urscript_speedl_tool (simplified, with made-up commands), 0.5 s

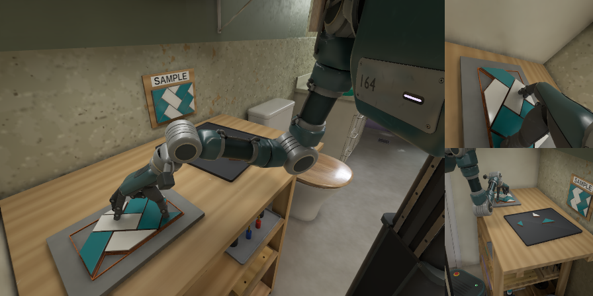R -202 382 360, -7 100 0, -100 -7 -5, 96, tips 17 -10 123, 24 104 125, 6 104 125, -10 40 66, -22 39 59. Base. Camera 424, -1 49 87, 100 1 0

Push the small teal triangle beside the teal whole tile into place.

speedl(in_tool([-0.021, 0.017, -0.047, 0.01, 0.00, 0.00]), a=5)
rq_move(0)
set_thumb([-0.005, -0.002, -0.001])
set_index([0.000, 0.000, 0.000])
set_middle([0.000, 0.000, 0.000])
set_ring([0.000, 0.000, 0.000])
set_little([0.000, 0.000, 0.000])
set_base([0.000, 0.000, 0.000])
